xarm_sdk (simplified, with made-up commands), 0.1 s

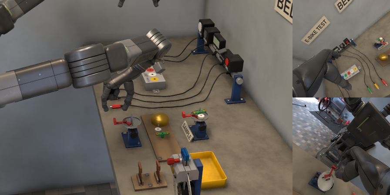R 452 -48 121, -11 -3 -99, -98 -14 11, 26, tips 15 18 124, 15 75 126, 6 45 71, -10 41 61, -21 38 57. L 556 238 338, 0 0 -100, -100 0 0, 96, tips 15 12 123, 21 -106 124, 4 -106 125, -13 -107 122, -28 -104 102. Base. Camera 339 -1277 884, 14 85 -51, 99 -15 2
right.set_servo_cartesian([451.5, -47.9, 121.2, 173.8, -0.7, -81.9])
right.set_gripper_position(233)
right.move_thumb(14.9, 18.2, 124.4)
right.move_index(14.8, 74.5, 125.6)
right.move_middle(6.2, 44.6, 70.6)
right.move_ring(-10.3, 40.9, 61.4)
right.move_little(-21.3, 38.5, 57.0)
left.set_servo_cartesian([556.2, 237.6, 338.0, 179.9, -0.1, -90.0])
left.set_gripper_position(850)
left.move_thumb(15.1, 12.0, 123.1)
left.move_index(21.1, -105.7, 124.2)
left.move_middle(4.0, -106.2, 125.3)
left.move_ring(-12.5, -106.9, 121.5)
left.move_little(-28.1, -104.4, 102.2)
base.move(0.0, 0.0, 0.0)

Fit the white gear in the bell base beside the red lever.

right.set_servo_cartesian([462.1, -46.1, 134.4, 177.7, -0.3, -67.1])
right.move_thumb(14.9, 18.9, 124.3)
right.move_index(14.7, 75.3, 125.6)
right.move_middle(6.2, 44.4, 72.4)
right.move_ring(-10.4, 41.0, 62.9)
right.move_little(-20.8, 39.0, 58.8)
left.set_servo_cartesian([556.0, 237.6, 338.0, 179.9, 0.0, -90.0])
base.move(0.1, 0.0, 0.0)
